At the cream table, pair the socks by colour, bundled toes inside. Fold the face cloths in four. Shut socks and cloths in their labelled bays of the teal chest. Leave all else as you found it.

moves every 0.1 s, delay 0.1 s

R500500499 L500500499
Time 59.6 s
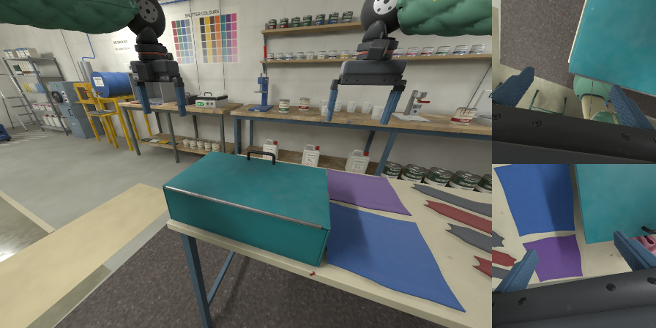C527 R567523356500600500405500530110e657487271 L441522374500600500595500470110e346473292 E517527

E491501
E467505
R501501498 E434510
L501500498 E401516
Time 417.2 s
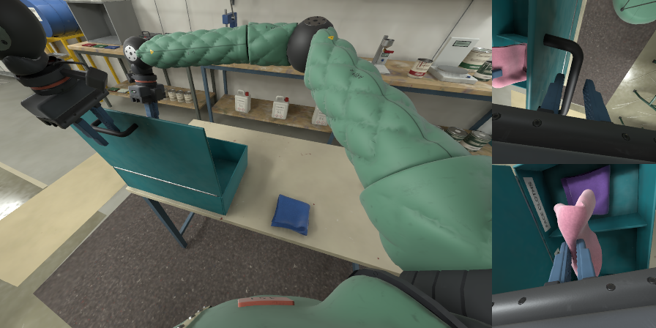C546 R412588389493597475531526592009e541524377 L418560332505599516470516406029e311530260 E488546

R481517493498500501500
R484518492498500502500
R488517492e485512499
R493514493499500501500e489508499
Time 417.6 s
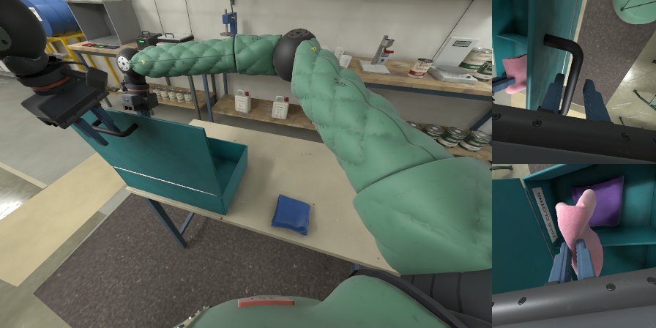C546 R404594386491596472529530591009e533529377 L418560332505599516470516406029e311530260 E488546

R496509495
R499505497
hold
hold
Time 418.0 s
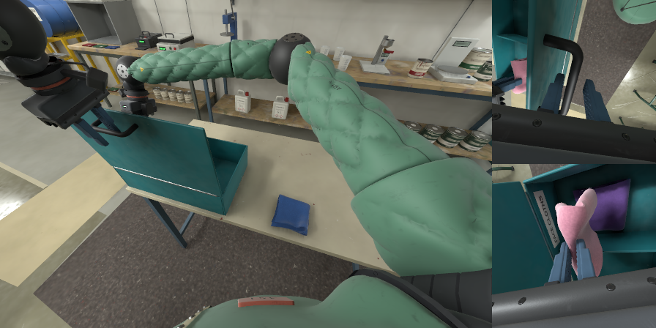C546 R402598385491595471530530591009e530531377 L418560332505599516470516406029e311530260 E488546

hold
hold
hold
R503500499
hold
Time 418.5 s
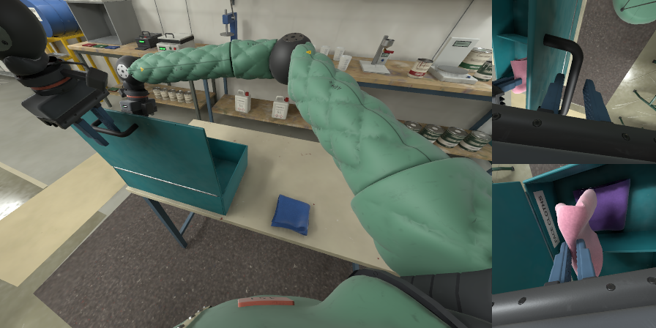C546 R402598385491595471530530591009e530531377 L418560332505599516470516406029e311530260 E488546

hold
hold
hold
hold
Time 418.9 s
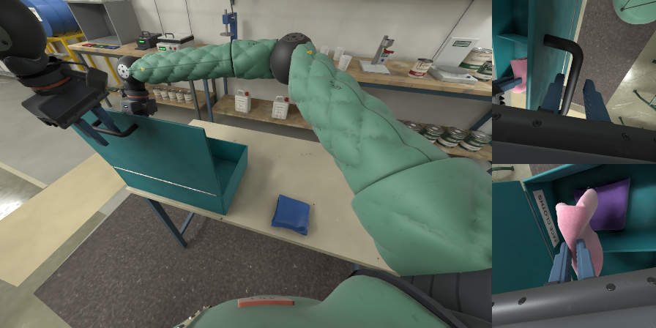C546 R402598385491595471530530591009e531531377 L418560332505599516470516406029e311530260 E488546

hold
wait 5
R501502496498500501500
R500505492
R498509488497499501500
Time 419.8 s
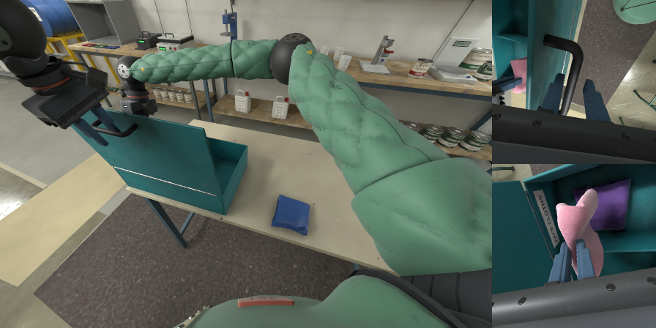C546 R402598384491595470530531590009e531532377 L418560332505599516470516406029e311530260 E488546

R497512485496499501500
R497515483495500502500
R498515483495500502500
R498516483494500502500
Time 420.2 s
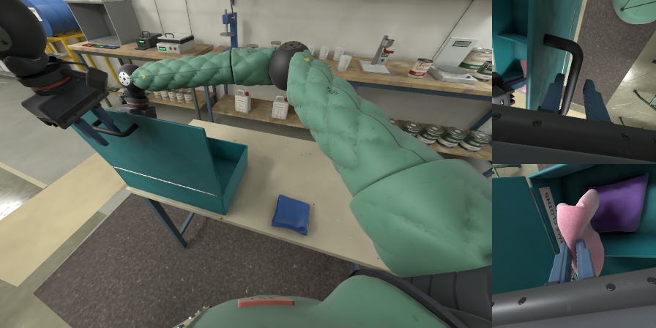C546 R401603379489593465529536589009e530536377 L418560332505599516470516406029e311530260 E488546

R497516485494500502500
R497516487494500502500
R498516489495500502500
R499516491495500502500
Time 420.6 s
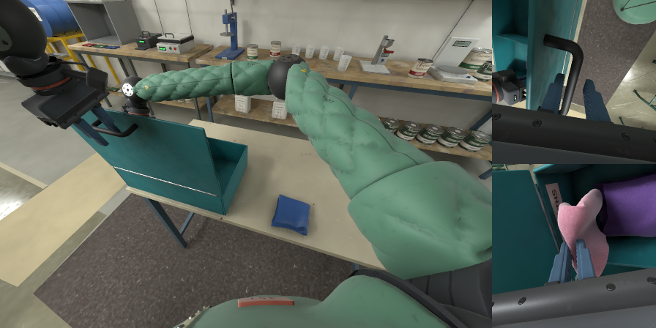C546 R399610373487590458528544585009e530544378 L418560332505599516470516406029e311530260 E488546

R500513495496500502500
R502512501497500502500
R504511507497500501500
R505511511
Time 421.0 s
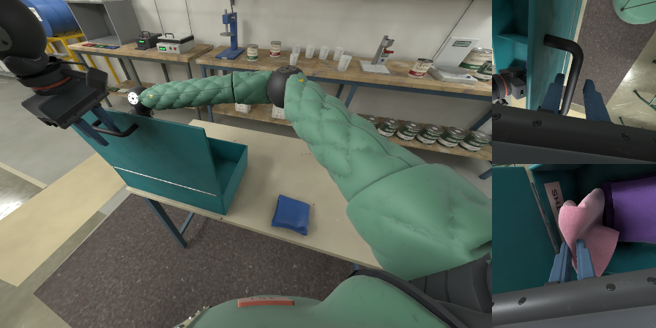C546 R398616371485587453526550583009e531550378 L418560332505599516470516406029e311530260 E488546

R505510512498500501500
R506508513
R507507514500500500500
R506506515
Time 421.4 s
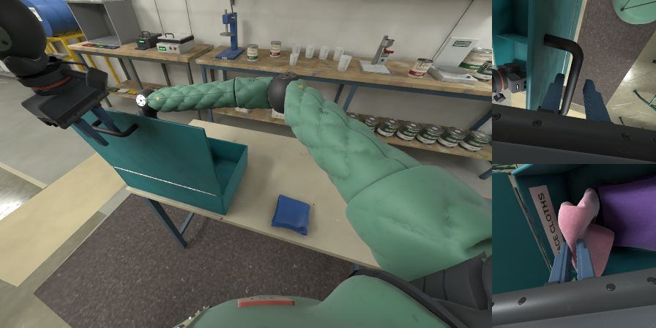C546 R400620376484585450526552581009e531555378 L418560332505599516470516406029e311530260 E488546

R506506516501500500500
R506507516502500500500
R507507516503500499500
R507508516504500499500
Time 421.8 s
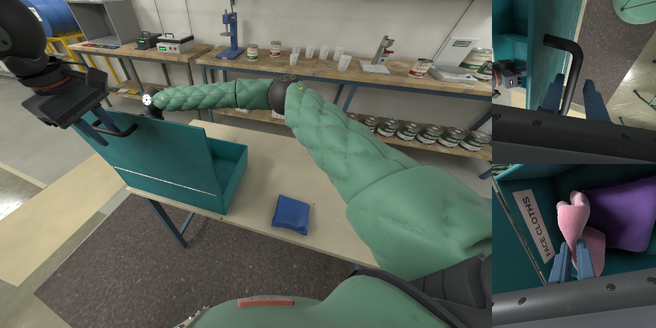C546 R402623383485586452526551582009e532556378 L418560332505599516470516406029e311530259 E488546

R506509515505500499500
R506511515505500498500
R506512514506500498500
R506512513507500498500
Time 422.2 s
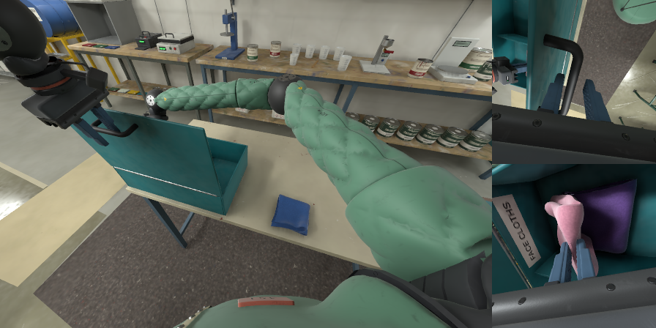C546 R404627390486589457527545585009e531555378 L418560332505599516470516406029e311530260 E488546

R505512512509500498500
R505513511510500497500e491493499
R505513510510500497500e490492499
R504513509510500497500
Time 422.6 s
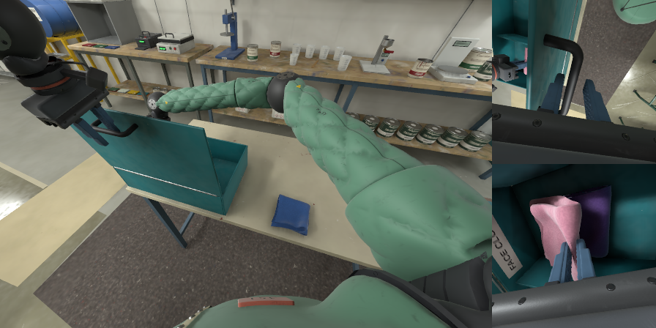C546 R406632396490594467528534590009e530553378 L418560332505599516470517406029e311530259 E488546

R503512507509500498500
R503512505508500498500
R503510503506500498500
R502508501505500498500
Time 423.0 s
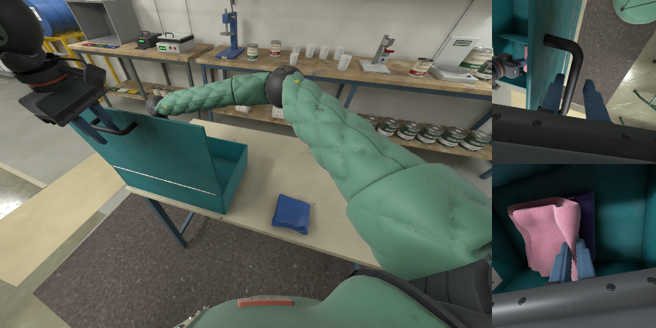C546 R407636399493598479529522593009e529549378 L418559332505599516470516406029e311529260 E488546

R501505501504500499500
hold
hold
R502501499
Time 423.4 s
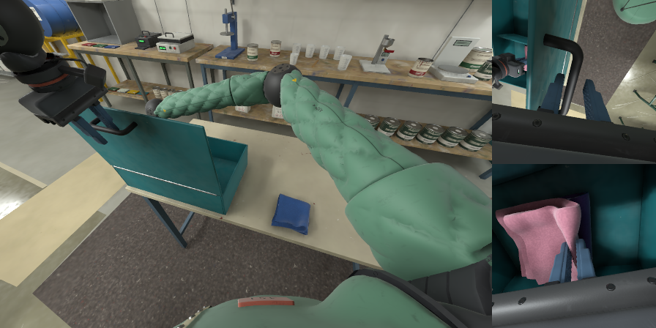C546 R408639400495599484530516594009e528548377 L418559332505599516470516406029e311529260 E488546

hold
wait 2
R501500500501500500510
R501500501502500499519
R502499502504500499500
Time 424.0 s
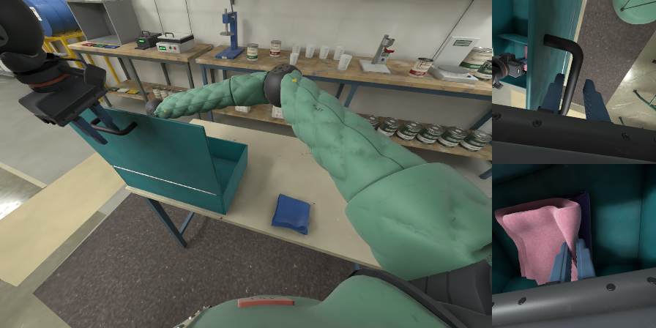C546 R408639400495599485530516594009e528549377 L418559332505599516470516406029e311529260 E488546

R502499503505500498516
R503497505507500498500
R503495506508500498500
R503492504507500498500
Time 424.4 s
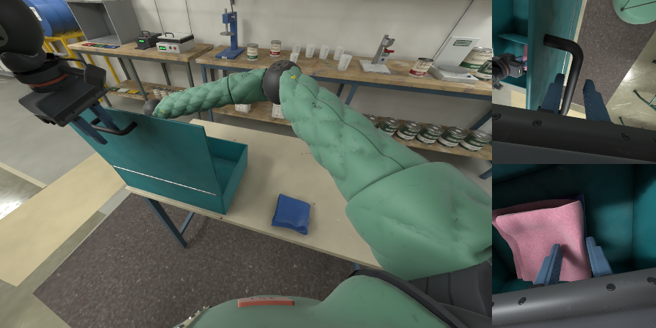C546 R408638402498600492530509595036e527545377 L418559332505599516470516406029e311529260 E488546

R502489502505500499503
R501484500503500499500
R501480500502500499500
R500475498
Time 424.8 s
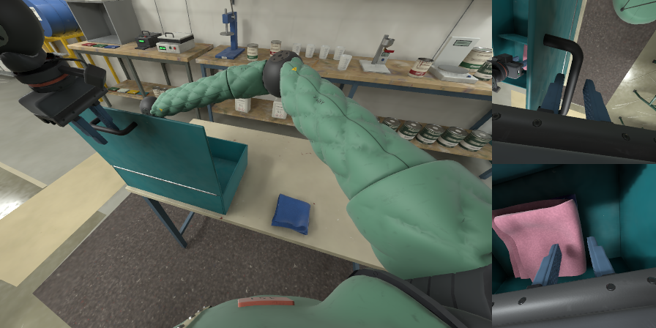C546 R409634403500600499530501595039e526540377 L418559332505599516470516406029e311529260 E488546

R500471498500500500503
R500467497
R501467496
R500466495
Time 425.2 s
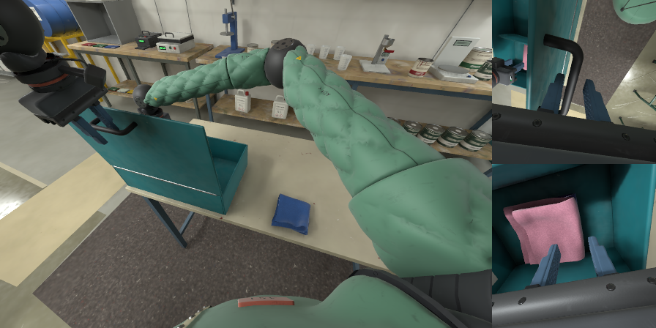C546 R408622403500600500530500595042e527533376 L418559332505599516470516406029e311529260 E488546

R499465494
R499466493e498481496
R499471493
R499477494
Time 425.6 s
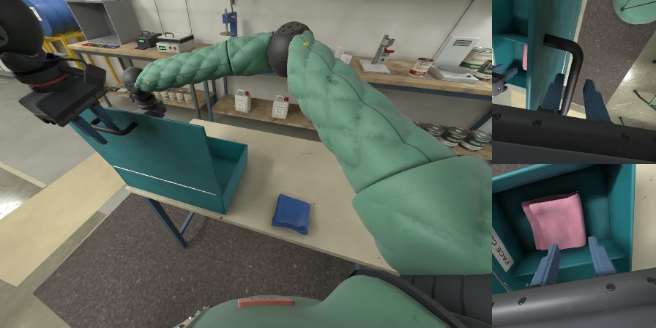C546 R408607400500600500530500595042e528525375 L418559332505599516470516406029e311529260 E488546

R500484495
R501492497
hold
hold
